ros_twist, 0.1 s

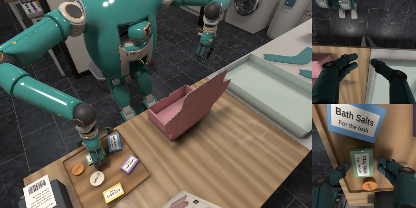R 449 -411 822, 1 -15 -99, 100 -1 1, 64, tips 0 -41 145, 12 39 146, -12 40 147. L 352 277 934, 6 0 -100, 0 100 0, 29, tips 0 24 146, 12 -23 147, -12 -23 147. Base. Camera 850 -384 1480, -54 37 -75, 58 81 -2

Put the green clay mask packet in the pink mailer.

right_twist: {linear: {x: 0.000, y: 0.000, z: 0.000}, angular: {x: 0.00, y: 0.00, z: 0.00}}
right_gripper: {position: 0.042}
right_thumb: {thumb_x: 0.000, thumb_y: 0.000, thumb_z: 0.010}
right_index: {index_x: 0.000, index_y: 0.018, index_z: 0.006}
right_middle: {middle_x: 0.000, middle_y: -0.010, middle_z: 0.000}
left_twist: {linear: {x: 0.000, y: 0.000, z: 0.000}, angular: {x: 0.00, y: 0.00, z: 0.00}}
left_gripper: {position: 0.029}
left_thumb: {thumb_x: 0.000, thumb_y: 0.000, thumb_z: 0.000}
left_index: {index_x: 0.000, index_y: 0.000, index_z: 0.000}
left_middle: {middle_x: 0.000, middle_y: 0.000, middle_z: 0.000}
cmd_vel: {linear: {x: 0.000, y: 0.000}, angular: {z: 0.00}}
